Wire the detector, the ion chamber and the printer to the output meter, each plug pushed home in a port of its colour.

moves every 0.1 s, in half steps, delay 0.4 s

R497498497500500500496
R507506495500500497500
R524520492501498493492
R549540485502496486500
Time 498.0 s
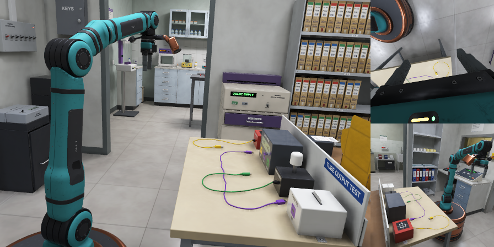C515 R455531611500600500507500600110

R574562479501494479492
R594578475500494473500
R605590475500492470491
R609594473502492469500
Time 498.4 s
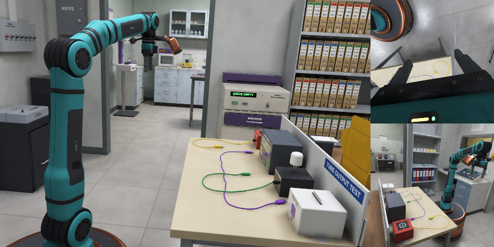C515 R458533611502600500507500600099

R611594472503492467492
R612594470503492467500
R611594472502492466492
R612594473500492467500
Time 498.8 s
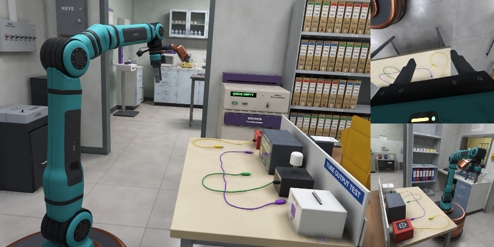C515 R473546607516599501503499600082

R612592473500492467492
R612592473503492467500
R611592472503492467492
R611592472503492467500
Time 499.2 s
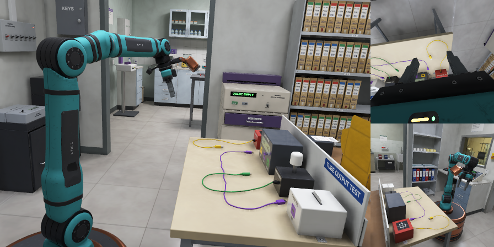C515 R493564602535594503497498600066

R611592472500492467492
R611592474500492467500
R609592473502492469495
R607590473502492472500
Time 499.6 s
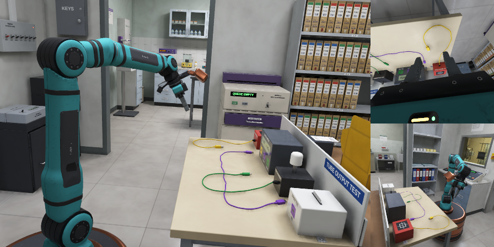C515 R510578599548587505493498600050

R601588473502494474500
R587578477501496482500
R567560483
R543538488
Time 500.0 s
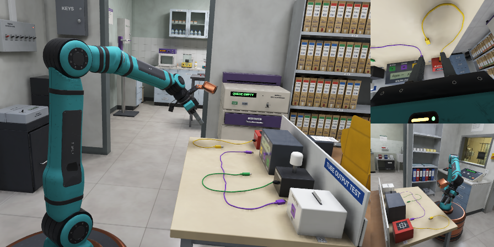C515 R528593594563578508488499599037

hold
R507504495501500499500
hold
hold
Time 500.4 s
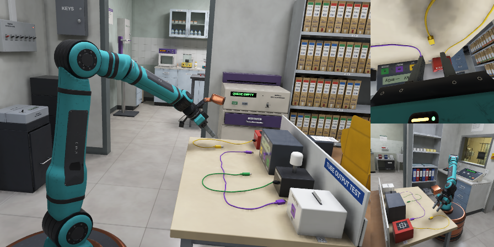C515 R543606591569571510486500599037

R499498499
hold
hold
R497496497
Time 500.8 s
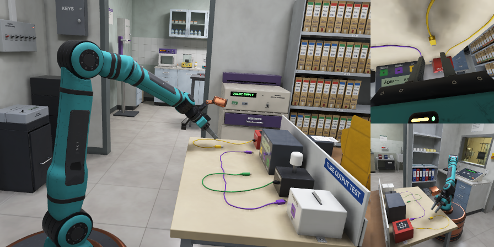C515 R544607591570571510486500599037

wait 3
R506510503
R513526507
R522548512
R526560513500498497500
R523558510
R516548506
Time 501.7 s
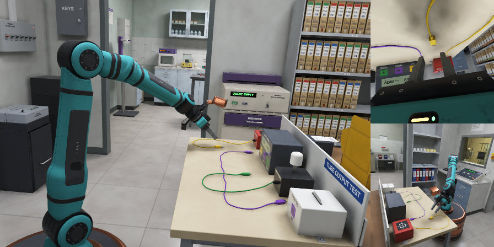C515 R545609591570571510486500599037

R509528502500500500500
hold
hold
R499496499500500500463
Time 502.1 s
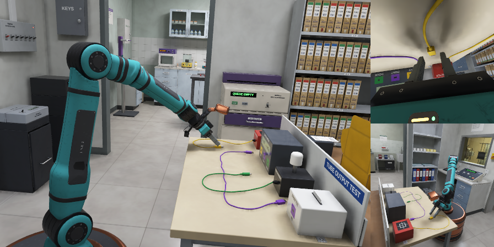C515 R549618593570570511485500599037

hold
hold
hold
hold
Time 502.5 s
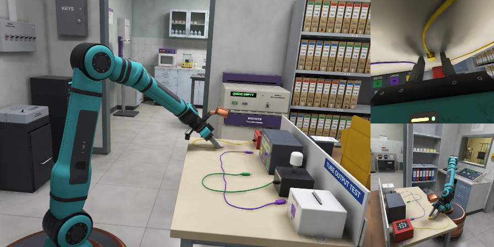C515 R549620593570570510485500599026

hold
R499480499
R501460496
R511432488501502499500
R525416476500506500500
R551422457500512500500
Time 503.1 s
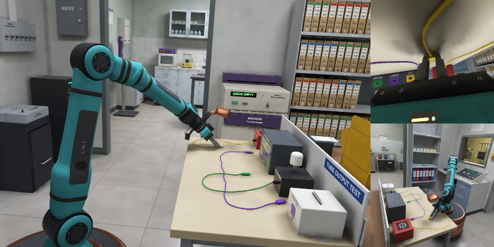C515 R549620593570571510485500599016

R575438439500518500500
R592466424500522500500
R600484418500522497500
R600498418500522497500
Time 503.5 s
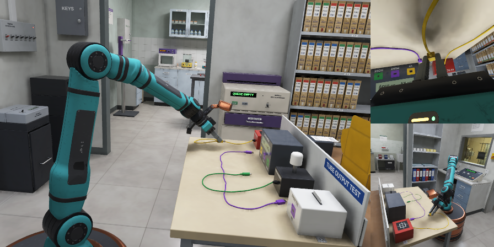C515 R553609590570571509488500599016

R599508423499520499500
R591518431499518499500
R580528440499514499500
R562532457
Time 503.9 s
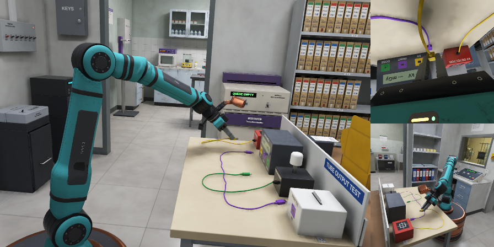C515 R569605578571571500499500600016

R544530470
R523520484
hold
hold
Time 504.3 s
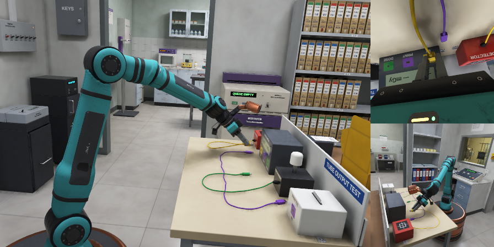C515 R583609568571570494508501600016

hold
hold
R501498499
R506496497
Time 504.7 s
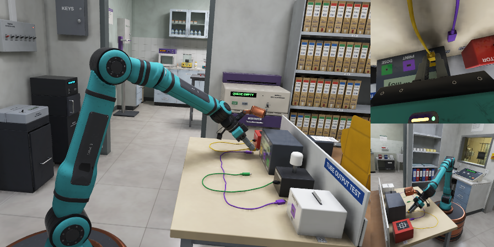C515 R586612566571570493509501600016

R510496495
R511496494
R511496494
R511496497
R511496497
R513496498
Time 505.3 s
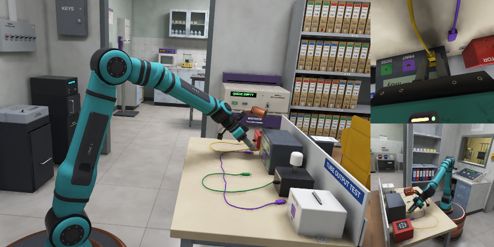C515 R587612566571570493509501600016

R511496497
R513496498
R514496497
R517496497
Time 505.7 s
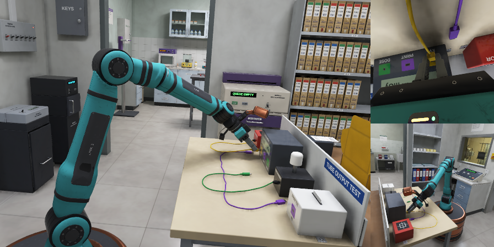C515 R589612565571570493508501600016

R517496497
R520496496
R520498496
R518498498
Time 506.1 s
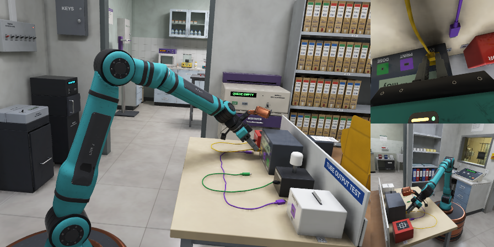C515 R591612565570571493509501600016

hold
hold
R501496499
R496496499
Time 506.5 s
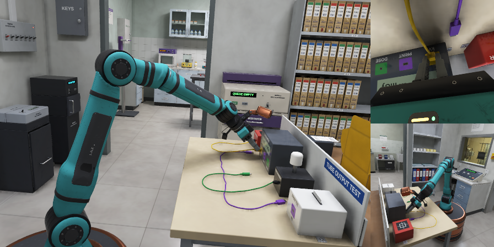C515 R592612565570571493509501600016

R493496499
hold
R494496497500500500500
hold
hold
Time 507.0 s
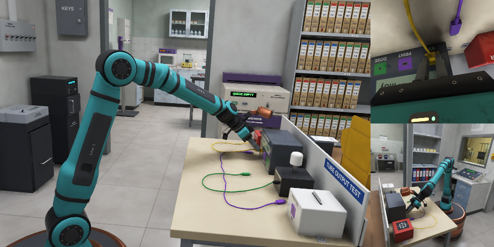C515 R592612565571571493509501600016

hold
R497496497500500500514
R499496499
hold
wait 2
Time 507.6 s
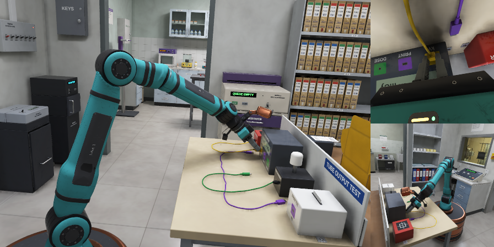C515 R592612565571570494508501600016

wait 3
R489478498500500500504
R476458494500500500508
R455438475500498500500
R440436450501494501500
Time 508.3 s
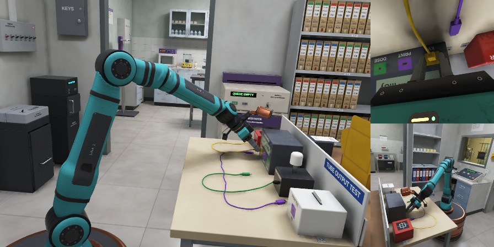C515 R592612565571570494508501600030

R433452413501490501500
R432474388501488501500
R433492372500486500500
R434500368500486500497
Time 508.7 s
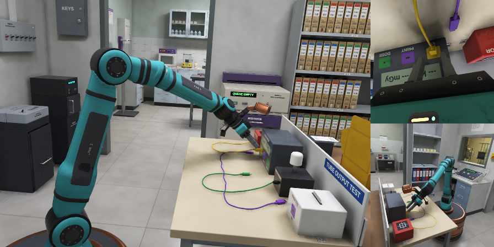C515 R587605562571570494507501600038

R435502367500484500500
R435504367500486500500
R437512371500488500500
R442522381500490500500
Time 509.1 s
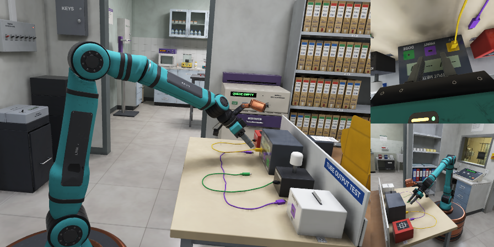C515 R578602546571571499501500600038

R454528406
R468530432500496500500
R480522463
hold
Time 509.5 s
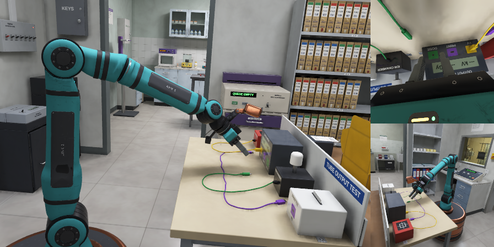C515 R566604522571570506492500600035

hold
R499498499
hold
hold
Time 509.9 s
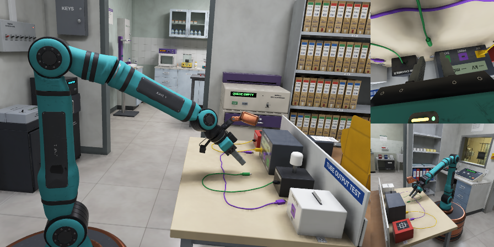C515 R562608513571570507490500599035

R508510500
R518524501
R528544502500498500500
R530554503
R524554500
R516544501
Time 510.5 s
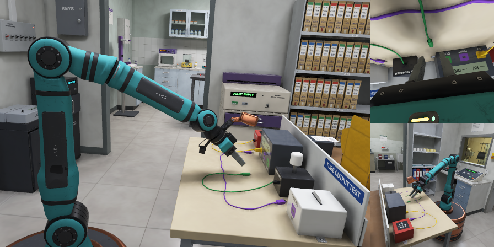C515 R563609513571571507490500600035

R508526500
hold
R500502500
R497498500500500500465
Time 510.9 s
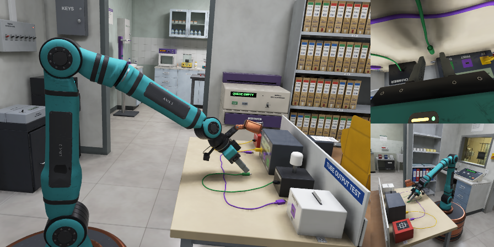C515 R567617514570571508489500599035

hold
hold
hold
R499498499
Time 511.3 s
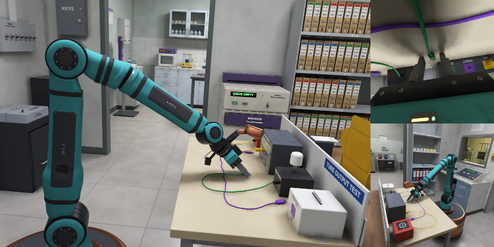C515 R568620514570571508489500599035

hold
hold
hold
hold
hold
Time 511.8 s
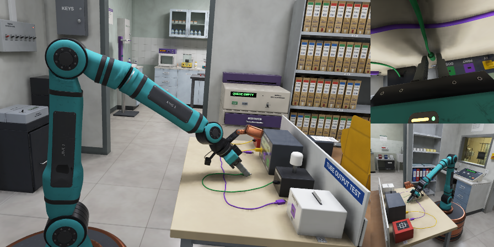C515 R568620514570571508489500599012

R499480499
R499460501
R506430508500504500500
R514414521500508500500
R533426541500518500500
R550452560500526500500
R562490568499528499500
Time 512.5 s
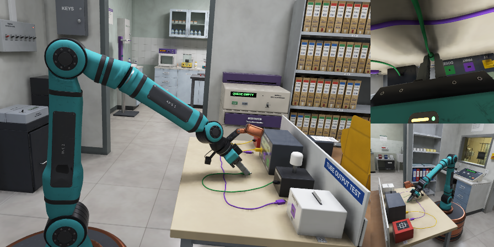C515 R568617514570571508489500599012

R565516563499524499500
R553532546500516497500
R538534530
R520524513
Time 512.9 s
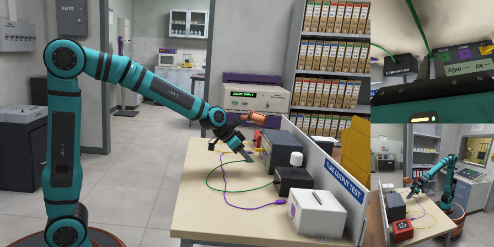C515 R574607520570571501499500600012

R509510505
hold
hold
hold
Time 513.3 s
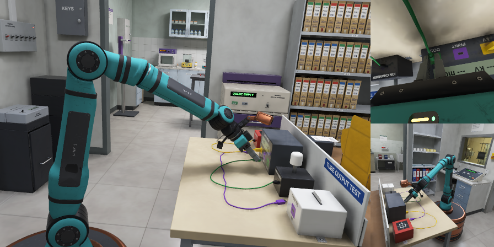C515 R583612528571571494509500600012

R500498497
R504496496
R508496494
R511494494
R511494494
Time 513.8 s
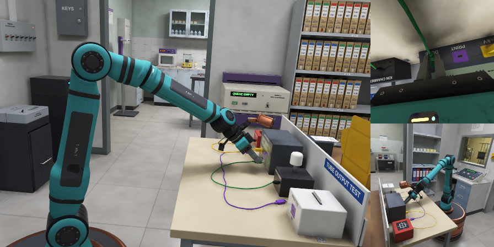C515 R584613529571570494509500600012

R511494494
R510494495
R511496497
R511496497
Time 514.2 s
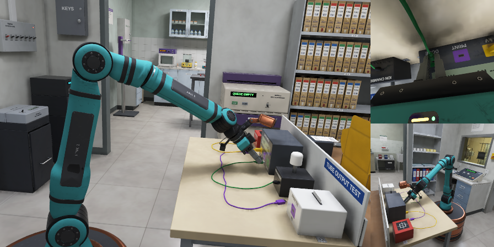C515 R585613528571571494508500600012

R511498497
R513498498
R514498497
R515498498
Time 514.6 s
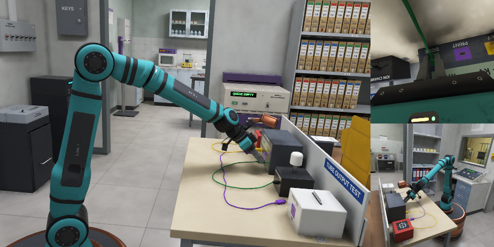C515 R587612527571570494509500600012

R518498498
R518498498
hold
hold
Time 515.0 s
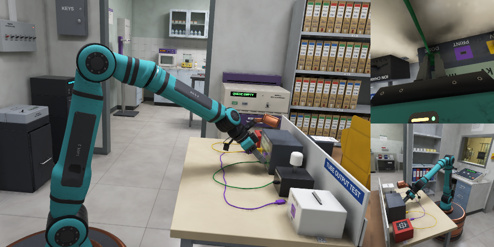C515 R588612527570571494509500600012

R503498500
R496498499
R494498500
hold
R496498499500500500500
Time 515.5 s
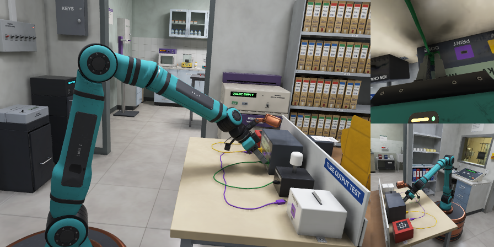C515 R589612527570571494509500600012

hold
hold
hold
R497498500500500500514
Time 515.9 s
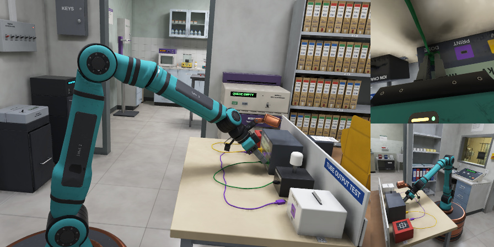C515 R589612527571570494509500600012

R499498499
hold
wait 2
R499496499
hold
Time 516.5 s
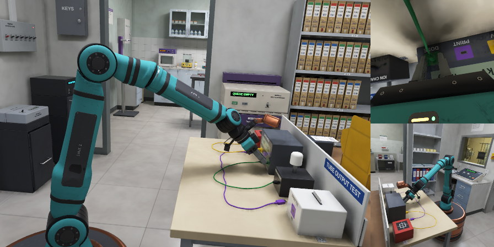C515 R589612527571570494508500600026

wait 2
R490480499500500500505
R480462504500500500512
R467442524
R461436548
R466450583
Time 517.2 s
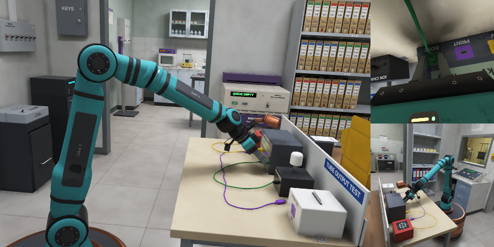C515 R589612527571570494508500600031

R475472610
R482492628
R484500635501500501500
R484502635
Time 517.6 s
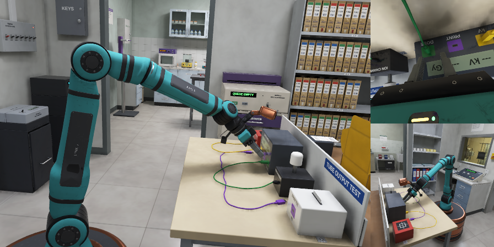C515 R584603534571570494509500600038

R485504634
R486514626
R488522617
R488530590
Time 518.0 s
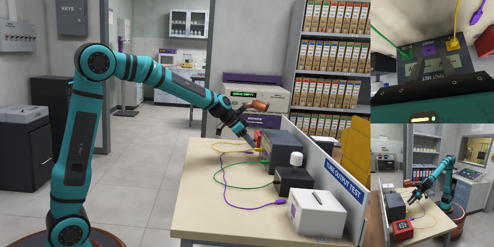C515 R582602555570571494509500600038

R491528563
R494520533
hold
hold
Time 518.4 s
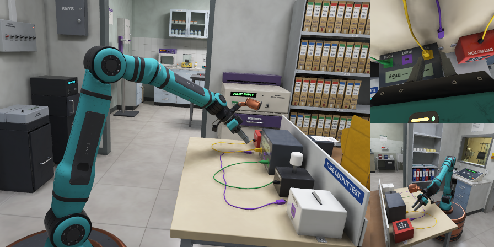C515 R580606575570571494509500600038

hold
hold
R507508498
R517522497
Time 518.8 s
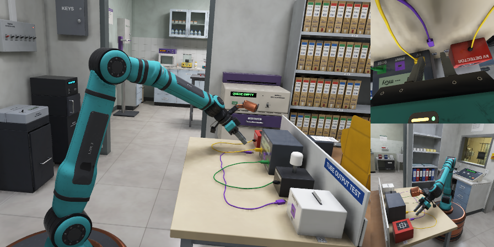C515 R579609580570571494509500600038

R527542495
R531552496
R525552496
R518544495
R508526497
hold
